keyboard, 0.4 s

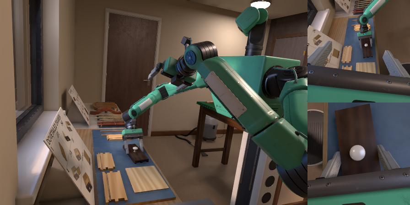R -60 474 1017, 25 82 -52, -90 0 -44, 75. L 49 60 737, -39 47 79, 91 30 27, 110. Base. Camera 506, 2 19 98, 100 -9 0

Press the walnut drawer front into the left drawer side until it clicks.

R> a4 r45 i1 e3 l2 x10 L> a9 f14 w7 k1 j1
